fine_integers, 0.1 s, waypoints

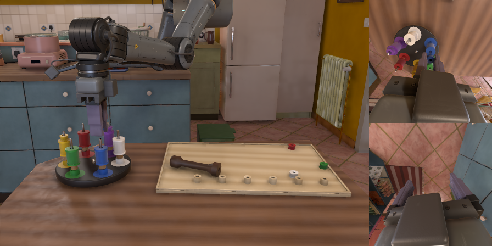R 497 -261 838, 0 0 -100, 0 -100 0, 94. L 472 688 994, 0 0 -100, 37 93 0, 20. Base. Camera 484 1438 1247, -26 -91 -31, -96 28 -1
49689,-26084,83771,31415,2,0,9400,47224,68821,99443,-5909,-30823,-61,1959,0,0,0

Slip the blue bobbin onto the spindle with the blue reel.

49734,-26063,83691,31416,1,1,9400,47223,68747,98040,-5963,-30845,-132,1451,2,-26,4
